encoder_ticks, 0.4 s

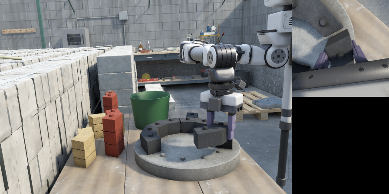R joints -14 95 -89 96 -85 90 -128, 490 469 104, 0 0 -100, -85 53 0, 50. Torso joints 607. Base. Camera 558 1240 389, 19 -96 -22, -98 -18 -5
1894,3134,1034,3145,1085,3075,596,50,607,0,0,2048

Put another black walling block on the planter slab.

1904,3099,1007,3156,1046,3050,595,37,606,0,0,2048
